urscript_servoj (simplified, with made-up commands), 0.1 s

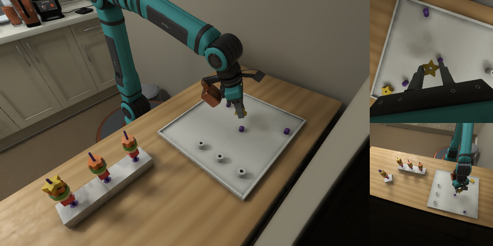R joints -11 -2 109 11 55 147, 677 157 81, 27 21 -94, 63 -78 0, 37. Camera 975 -306 540, -58 42 -70, 63 77 -6
servoj([-0.1939, -0.0287, 1.9056, 0.1955, 0.9589, 2.5721])
rq_move(170)

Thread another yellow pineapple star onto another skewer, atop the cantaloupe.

servoj([-0.0993, -0.0819, 1.9013, 0.1905, 1.0178, 2.5773])
rq_move(174)
